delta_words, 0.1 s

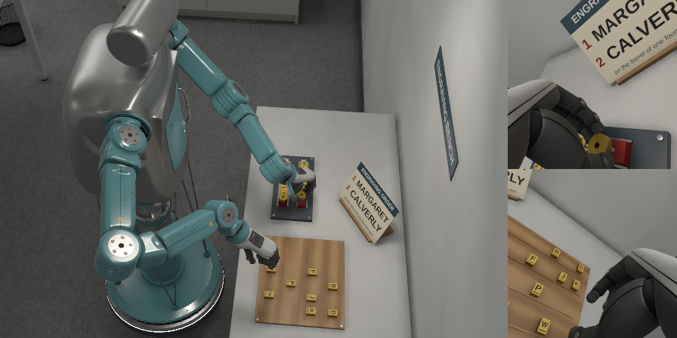R 22 1470 894, 0 100 0, 95 0 -32, 21, tips 15 22 124, 15 72 126, 6 43 74. L 151 1584 1209, 0 100 0, -77 1 -64, 21, tips 15 -27 124, 23 -63 125, 7 -64 125. Base. Camera 2446, 0 77 64, 100 0 0

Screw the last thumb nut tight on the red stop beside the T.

R right 0 close 1t500500500i500499500m500500500 L right 1 near 4 tipaway 0 close 15t501489497i499505498m500506498 B500500500
